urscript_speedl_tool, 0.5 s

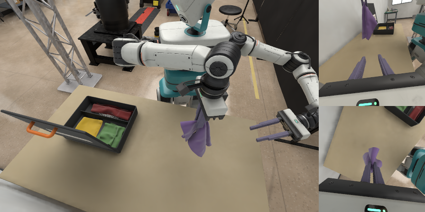R 133 443 264, 1 100 0, -10 0 100, 9. L 432 606 298, -91 41 -9, -10 0 99, 48. Base. Camera 780, -2 79 61, 100 2 0

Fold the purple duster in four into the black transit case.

speedl(in_tool([0.000, 0.000, 0.000, 0.00, 0.00, 0.00]), a=5) # right
rq_move(242) # right
speedl(in_tool([0.000, 0.000, 0.000, 0.00, 0.00, 0.00]), a=5) # left
rq_move(159) # left
set_base([0.000, 0.000, 0.000])
